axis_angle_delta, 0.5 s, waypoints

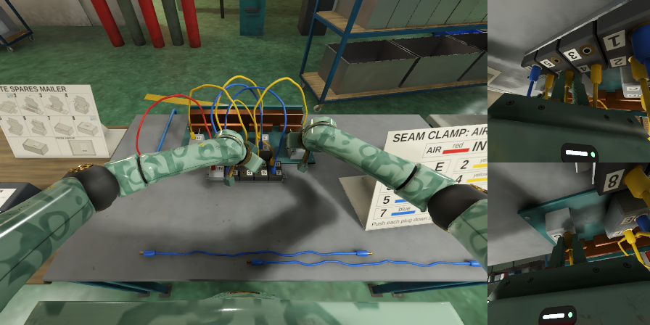R 596 -192 80, 60 0 -80, 1 100 1, 14. L 531 -44 62, 43 -42 -80, 70 72 0, 14. Base. Head 0 52. Camera 120 1 573, 62 0 -78, 0 -100 0

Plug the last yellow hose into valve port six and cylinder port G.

right position: 0.1 -0.1 -0.4; rotation: -0.12 0.99 0.04 0.9; gripper: 0.0
left position: 0.1 0.0 -0.3; rotation: 0.58 0.81 -0.02 0.6; gripper: 0.0
base: 0.0 0.0 0.0
head: -0.1 0.0
